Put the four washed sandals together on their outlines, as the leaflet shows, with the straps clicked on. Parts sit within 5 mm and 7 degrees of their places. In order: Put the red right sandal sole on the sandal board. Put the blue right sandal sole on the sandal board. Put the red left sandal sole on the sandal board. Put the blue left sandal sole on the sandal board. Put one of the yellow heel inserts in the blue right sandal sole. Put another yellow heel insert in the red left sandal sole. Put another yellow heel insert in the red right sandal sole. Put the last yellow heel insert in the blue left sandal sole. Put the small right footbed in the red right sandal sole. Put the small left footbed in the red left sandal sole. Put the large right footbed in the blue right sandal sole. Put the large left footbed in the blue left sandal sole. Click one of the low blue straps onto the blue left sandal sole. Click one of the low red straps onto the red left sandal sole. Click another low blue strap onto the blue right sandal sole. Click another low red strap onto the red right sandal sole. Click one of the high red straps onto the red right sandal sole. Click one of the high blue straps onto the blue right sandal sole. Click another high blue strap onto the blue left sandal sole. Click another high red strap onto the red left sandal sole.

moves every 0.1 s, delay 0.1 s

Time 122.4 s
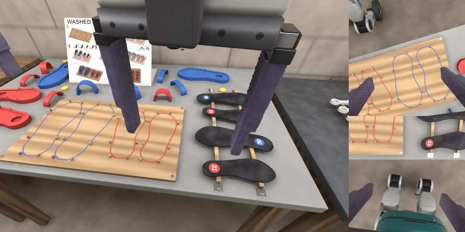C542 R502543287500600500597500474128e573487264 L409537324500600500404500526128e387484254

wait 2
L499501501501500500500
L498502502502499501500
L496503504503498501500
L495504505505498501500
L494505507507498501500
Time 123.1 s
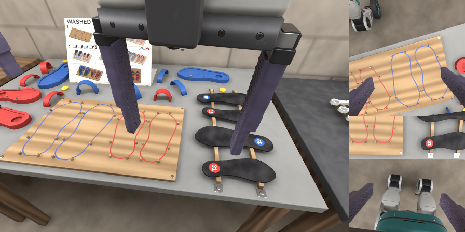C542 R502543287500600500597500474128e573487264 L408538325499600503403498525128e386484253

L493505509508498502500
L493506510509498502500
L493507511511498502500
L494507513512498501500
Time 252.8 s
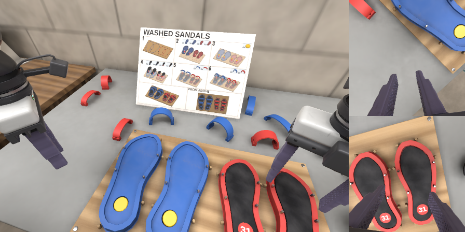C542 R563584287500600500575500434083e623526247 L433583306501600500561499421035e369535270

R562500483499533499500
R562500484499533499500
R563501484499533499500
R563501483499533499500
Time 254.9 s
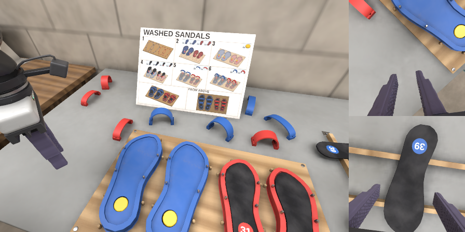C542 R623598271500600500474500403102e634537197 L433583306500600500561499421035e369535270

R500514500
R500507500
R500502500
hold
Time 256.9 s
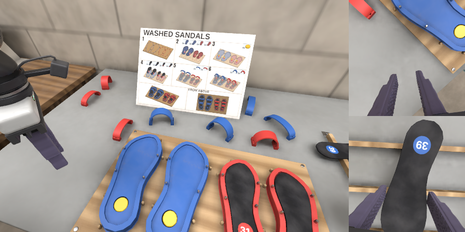C542 R614589274500600500463500407078e634536201 L433584306500600500561499421035e369535270

R442496516500522500500e499491539
R440503516500523501500e496491544
R439504516500524501500e492490548
R439504516500524501500e488491551
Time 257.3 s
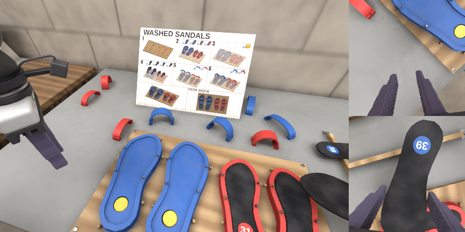C542 R589588280501600499434500425078e633531218 L433583306500600500561499421035e369535270

R439504516501523501500e482490553
R439504517501523501500e477488553
R439504517501523501500
R439505517500524501500
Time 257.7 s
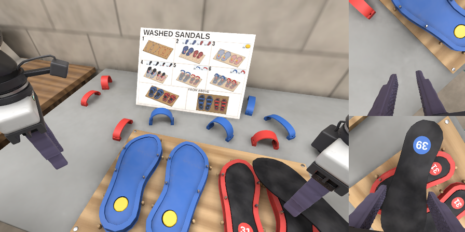C542 R563589287501600499412501452078e625526242 L433583306500600500561500421035e369535270

R438505516500524502500
R438504517501523501500
R438504517501523501500
R439504517501523501500e450492535
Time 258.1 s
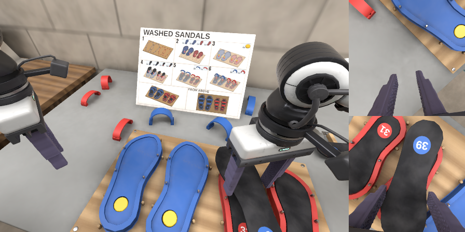C542 R536591294501600499401501485078e608523264 L433583306500600500561500421035e369535270

R441504516501523501500
R447503515501521501500
R457503512501516502500
R471502509501511502500
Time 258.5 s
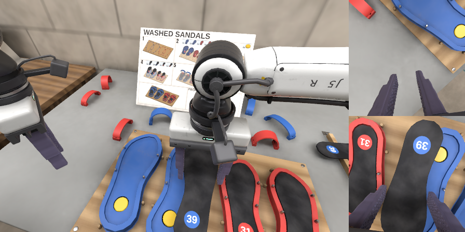C542 R512593300501600499402501518078e585520277 L433583306500600500561500421035e369535270

R484501506501506501500
R493500503500503501500
R497500501
hold
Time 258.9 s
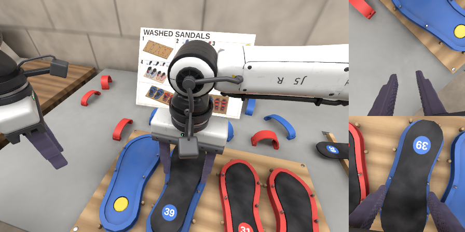C542 R506593302499600499403500526078e578520280 L433583306500600500561499421035e369535270

hold
R501508501501500499500
R501516502
R500518501500499499500
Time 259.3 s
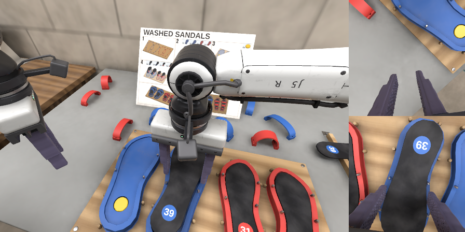C542 R506595302500600500403500526078e578521280 L433583306500600500561499421035e369535270

R500515501
R500509500
hold
hold
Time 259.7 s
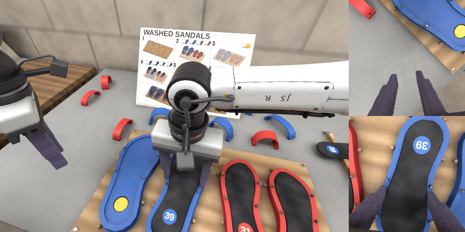C542 R506601302501600500403501525078e577524281 L433583306500600500561499421035e369535270

hold
R500500500500500500519
hold
hold
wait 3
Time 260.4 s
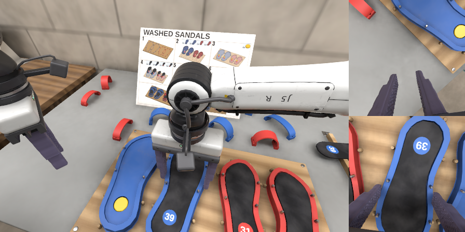C542 R506601302501600500403501525097e577524281 L433583306500600500561499421035e369535270

R500493500
R501482500
R506473501500498500500
R514469503500495500500
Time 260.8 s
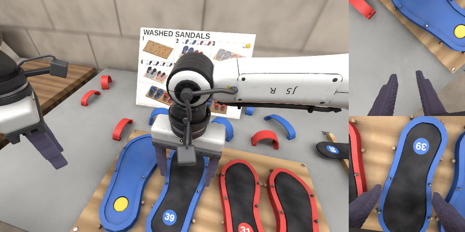C542 R506596302501600500403501525097e577522281 L433583306500600500561499421035e369535270

R528472505500491500500
R545480507500486500500
R555488509500482500500
R560495510500480500500
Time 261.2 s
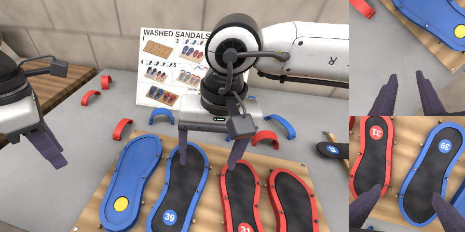C542 R521585305500600501400500508097e588518276 L433583306501600500561499421035e369535270

R561500510499480499500
R561501510499480499500
R561500510500480499500
R561500510500480500500
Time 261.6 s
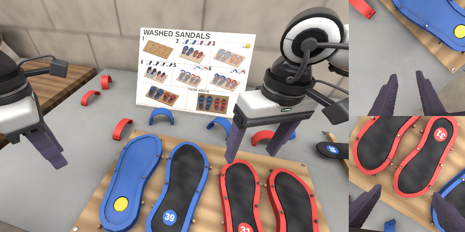C542 R548585309500600500403500478097e606522265 L433583306501600500561499421035e369535270

R561500510500480500500
R561500510500480499500e521504476
R561500509500480499500e517502478
R561500510500480499500
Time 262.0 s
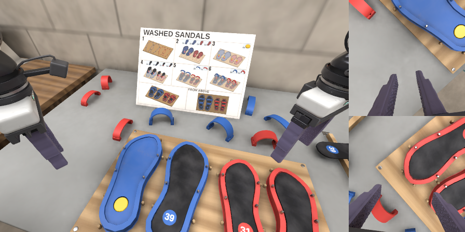C542 R575585314500600500414500450097e618525254 L433583306501600500561499421035e369535270

R561500510500480499500
R561500510500479499500
R561500510500479499500
R561500510500480500500
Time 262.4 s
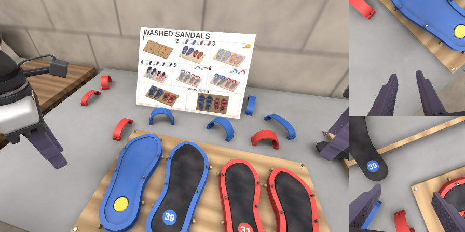C542 R602584318500600500433500426097e623527247 L433583306500600500561499421035e369535270

R561500510501480500500
R561500510501480499500
R556500510500481498500
R548500509500483498500
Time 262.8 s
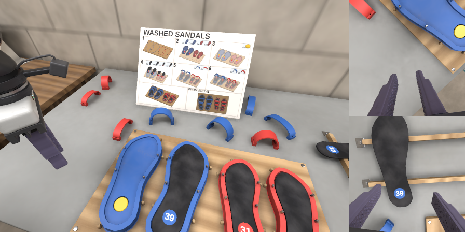C542 R628584322499600500458499409097e623528248 L433583306500600500561499421035e369535270

R536500508501487499500
R524500506501492499500
R513500504500496499500
R504500502500498499500
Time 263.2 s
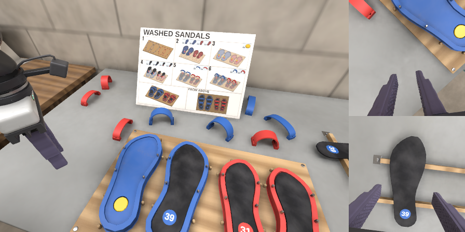C542 R642584325499600500473500404097e618528254 L433583306500600500561499421035e369535270

hold
hold
hold
R500509501
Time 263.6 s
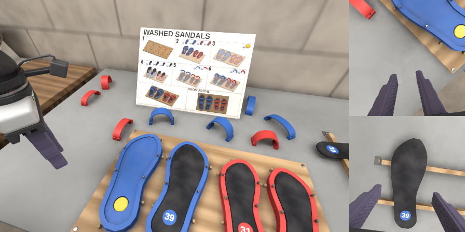C542 R643585325500600500474500403097e617528255 L433583306500600500561499421035e369535270

R500519501
R500528502
R500530502
R500528501
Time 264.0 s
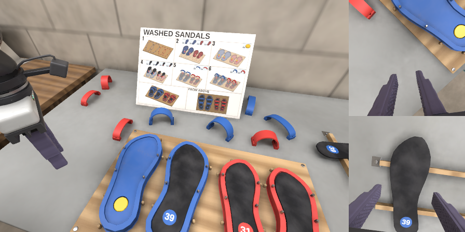C542 R643594326500600500474500403097e618531255 L433583306500600500561499421035e369535270

R500524501501500499500
R500519500
R500514500500500500500
R500507500
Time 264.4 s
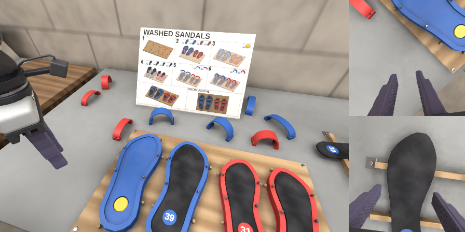C542 R643603326501600500474501403097e619536254 L433583306500600500561499421035e369535270

hold
R500500500
hold
R500500500500500500460
R500500500500500500460
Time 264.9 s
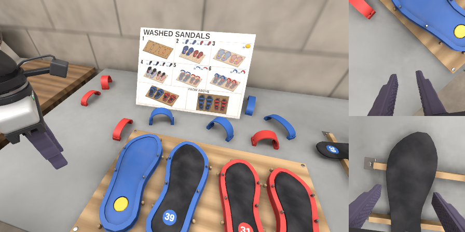C542 R643605326500600500474500403097e619537254 L433583306500600500561499421035e369535270

R500500500500500500460
R500500500500500500460
R500500500500500500490
R500500500500500500490
R500498500500500500490
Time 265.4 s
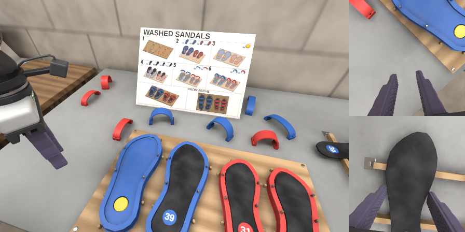C542 R643605326500600500474500403078e619537254 L433583306500600500561499421035e369535270

R499487500
R497475499
R490468494500498500500
R481468488500496500500
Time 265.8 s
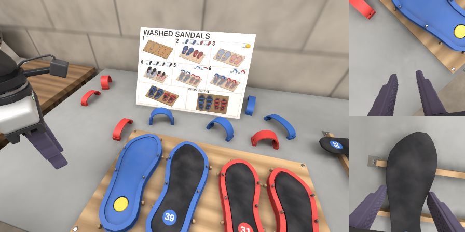C542 R642597325500600500475501403078e619535254 L433583306500600500561499421035e369535270

R468474481500494500500e515486475
R458483476499492501500
R450491471499490501500
R446496470499490501500
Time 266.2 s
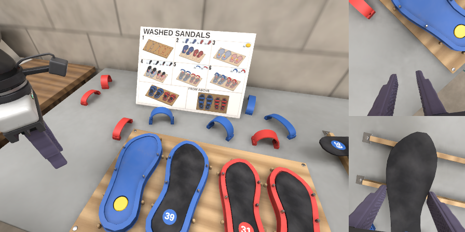C542 R627587317501600501485501401078e625529243 L433583306501600499561499421035e369535270

R444499468499490501500
R445499468499490502500
R450499471499490502500
R457500476499492501500
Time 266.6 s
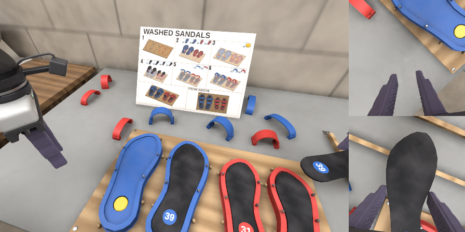C542 R604586303501600501500501400078e630529233 L433583306500600499561499421035e369535270

R469500483499494501500
R481500490499496501500
R491500495
hold
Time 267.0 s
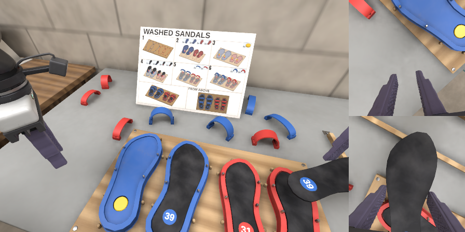C542 R592586296501600501508501400078e630529232 L433583306500600500561499421035e369535270

hold
hold
B498500503
B490500516
B479499533
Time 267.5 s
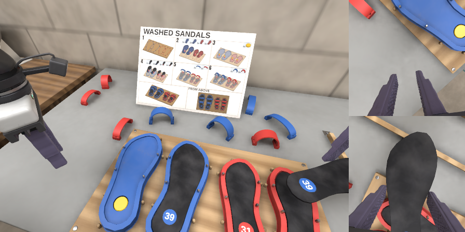C542 R592586296500600500508500400078e630529232 L433583306500600499561499421035e369535270

R498499499 L498500498 B471499543
R498499500 B472499542
B481500530
R501501501 B493500514
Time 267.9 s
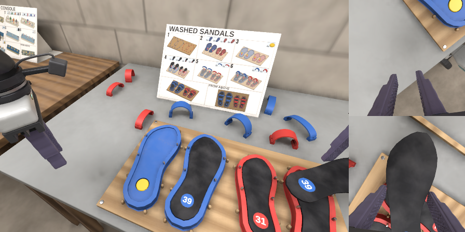C541 R592586297501600501508500400078e630529233 L433583306501600500561499421035e369535270

R502501500 L502500502 B500500508
B501500514
B501500526
R499499501 B500500537
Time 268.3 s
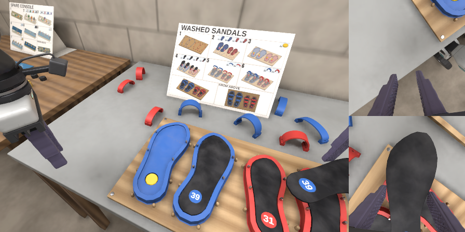C542 R592586296500600500508500400078e630529232 L433583306500600500561499421035e369535270

L499500500 B500500547
R499500500 B500500555
L499500499 B500500562
B499500568
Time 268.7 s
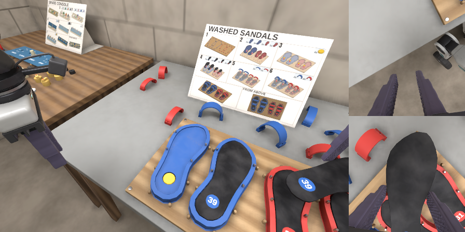C542 R592586297500600500508500400078e630529233 L433583306500600500561499421035e369535270

R500500501 B500500573
B500500577
B500500579
B500500579
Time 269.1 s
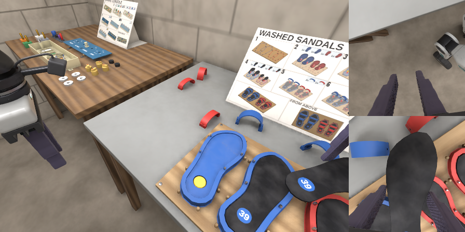C542 R591586297500600500508500400078e630529233 L433583305501600500561499421035e369535270

B500500578
B500500576
B500500573
B500500568
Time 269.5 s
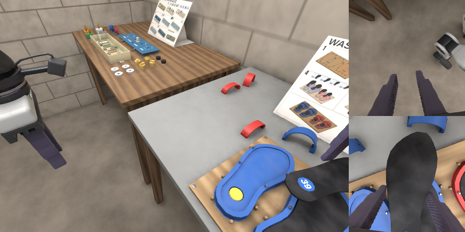C542 R591586297501600500508500400078e630529233 L433583305501600500561499421035e369535270

B500500562
B500500554
B500500546
R500500499 B500500537
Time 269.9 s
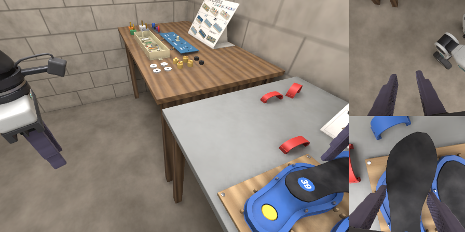C542 R591586297501600500508500400078e630529233 L433583305501600500561499421035e369535270

B500500527
L501500501 B500500517
R501500499
hold
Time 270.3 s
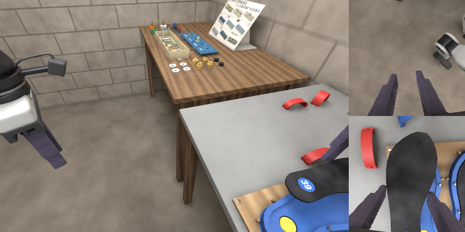C542 R591586296501600500508500400078e630529233 L433583306501600500561499421035e369535270

hold
hold
hold
R491502495500498500500e500495500 Le499494498
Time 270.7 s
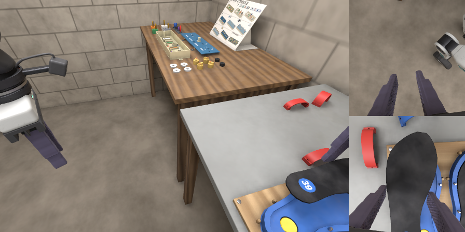C542 R592586296500600501508500400078e630529232 L433583306500600500561499421035e369535270

R481504490500496500500
R469507484500494500500
R461510480500493501500
R459509479500492501500
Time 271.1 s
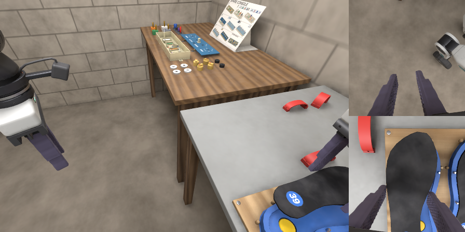C542 R581590291501600501515501401078e630530233 L433584306500600499561499421035e369535270

R461508480499492501500
R469507484499494501500
R478505488499496500500
R487502493
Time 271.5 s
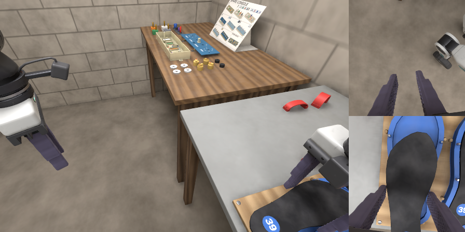C542 R567594283500600501525500403078e628531238 L433584306500600500561499421035e369535270

R493501497500499501500
hold
hold
hold
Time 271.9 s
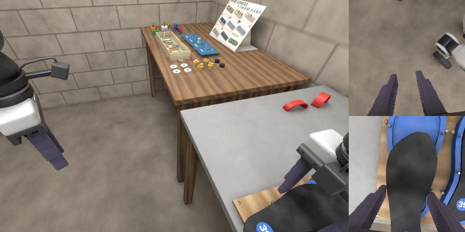C542 R564594282500600500526500403078e627531240 L433584306500600500561499421035e369535270

R513500504
R527500507500500499500
R534501509
R534503509500499499500e507500481
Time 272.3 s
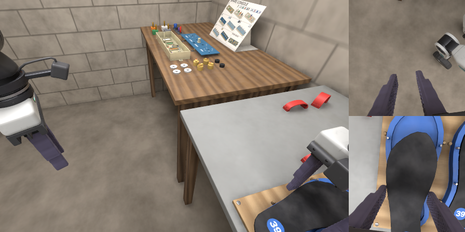C542 R571594284500600500526500404078e628532237 L433584306500600500561499421035e369535270

R526509507
R515513504
R506515502
R502514500
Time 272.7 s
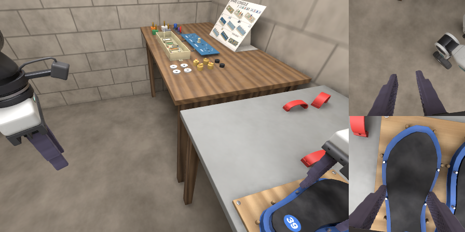C542 R581598286500600500527500404078e631533231 L433584306500600500561499421035e369535270

R500509500
hold
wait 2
R500500500500500500520
hold
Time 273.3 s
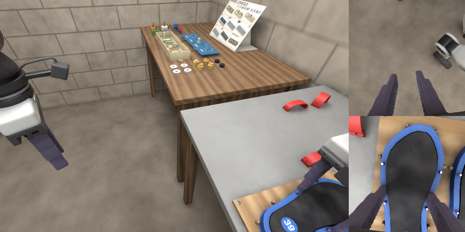C542 R581602287501600500527500404078e631534231 L433584306500600500561499421035e369535270

hold
hold
hold
hold
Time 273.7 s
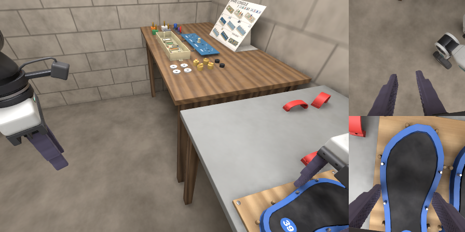C542 R581602287501600500527500404098e631534231 L433584306500600500561499421035e369535270

R500494500
R500483500
R504475498500501500500
R511474495500503500500
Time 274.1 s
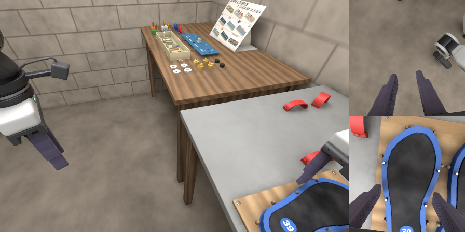C542 R581597286501600500527500404098e631533230 L433584306500600500561499421035e369535270

R524478489500506500500
R540485482499510500500
R550489478499512500500
R554492476500513500500
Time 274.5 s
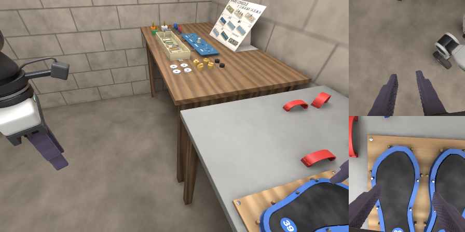C542 R594588281501600500516500401098e633532220 L433584306501600500561499421035e369535270

R554493474500513500500
R554493473499514500500
R553495471499513499500
R552497467500513499500
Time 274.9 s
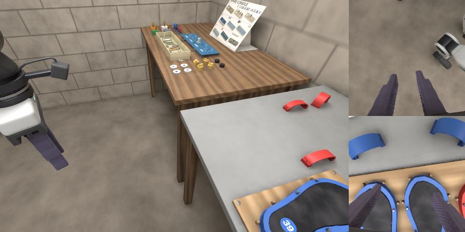C542 R618585269499600500496500400098e634535200 L433584306501600500561499421035e369535270

R550499464500513499500
R548501462499513499500
R546502460499513499500e490509469 Le500499500
R543503457499512499500e488510470
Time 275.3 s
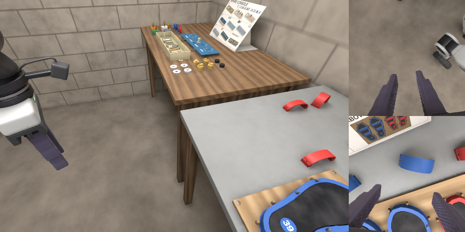C542 R640585253500600500476500403098e631538184 L433584306501600500561499421035e369535270

R542504456500512499500e488508473
R540506455500512500500e487501473
R539507455499512500500e488493476
R537507455499511499500e488487478
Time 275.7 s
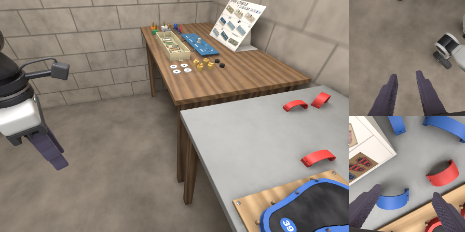C542 R658587234499600500459500409098e625541171 L433584306501600500561499421035e369535270

R535507456499510499500e489489482 Le500499500
R534506457500510499500e491495487
R531506460500509499500e495500492
R527506465500508499500
